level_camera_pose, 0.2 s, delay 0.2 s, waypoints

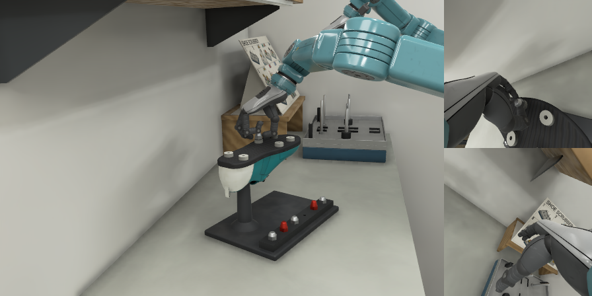R 335 116 1321, 0 100 0, -88 0 48, 96, tips 15 -12 123, 21 106 124, 4 106 125. L 76 274 995, 0 100 0, 99 0 16, 11, tips 17 -28 107, 17 -65 108, 7 -44 74. Base. Camera 470, -1 28 96, 100 5 0
R584529580500600500412500548096t500500500i500500500m500500500 L519568499500600500599500516011t500500500i500500500m500500500 B500500500

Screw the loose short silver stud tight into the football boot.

L520569499500600500583500556008t501500500i501505500m500500501 B499500500
